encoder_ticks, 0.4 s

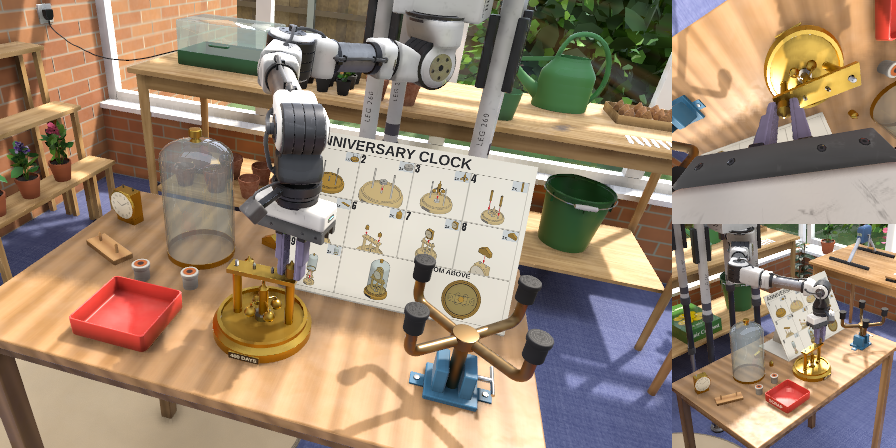R joints 41 95 -95 76 95 -86 -143, 850 -33 133, 0 -1 -100, -4 -100 1, 18. Torso joints 653. Base. Camera 1404 225 567, -82 -29 -50, -38 92 9
2514,3124,963,2917,3130,1069,426,18,653,0,0,2048

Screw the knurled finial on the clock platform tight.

2512,3134,949,2914,3146,1076,906,12,654,0,0,2048
